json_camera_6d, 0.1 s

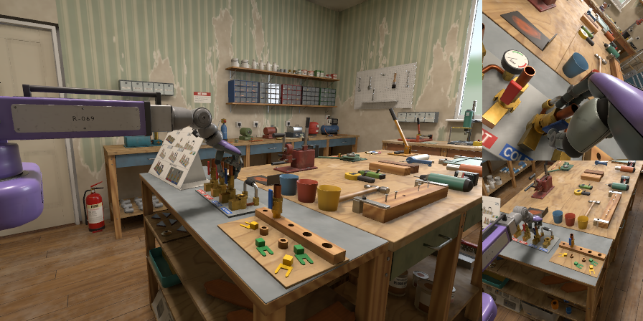R -44 48 903, 2 99 16, 87 -9 48, 34, tips 15 23 121, 24 72 123, 6 72 123, -8 28 65, -17 31 56. Base. Camera 323, 0 -98 -18
{"arm": {"position": [-0.044, 0.048, 0.903], "rotation": [-0.492, -0.128, 0.861, 0.870, -0.092, 0.484], "gripper": 0.034, "thumb": [0.015, 0.023, 0.121], "index": [0.024, 0.072, 0.123], "middle": [0.006, 0.072, 0.123], "ring": [-0.008, 0.028, 0.065], "little": [-0.017, 0.031, 0.056]}, "base": [0.000, 0.000, 0.000]}

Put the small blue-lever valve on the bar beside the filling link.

{"arm": {"position": [-0.040, 0.022, 0.893], "rotation": [-0.492, -0.128, 0.861, 0.870, -0.092, 0.484], "gripper": 0.046, "thumb": [0.015, 0.017, 0.121], "index": [0.023, 0.078, 0.123], "middle": [0.006, 0.079, 0.123], "ring": [-0.009, 0.029, 0.071], "little": [-0.017, 0.031, 0.065]}, "base": [0.000, 0.000, 0.000]}
